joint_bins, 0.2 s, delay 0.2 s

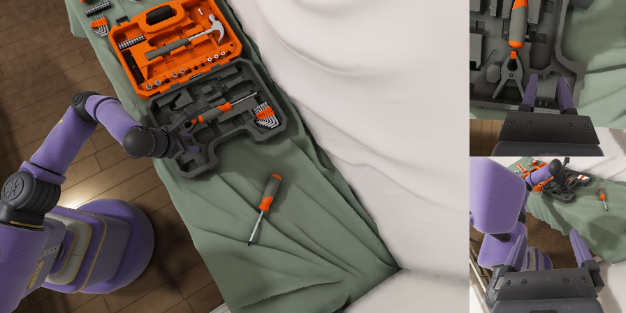R joints 117 40 -15 99 -50 95 8, 273 -95 305, 4 93 -38, 100 -4 -1, 68. L joints 123 81 -79 108 -111 103 66, 405 387 70, 39 39 -84, 72 -69 1, 30. Torso joints 102. Camera 559 186 772, -5 27 -96, 97 26 3

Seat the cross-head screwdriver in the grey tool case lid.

127 128 128 129 128 128 128 255 127 95 119 107 118 123 144 113 128
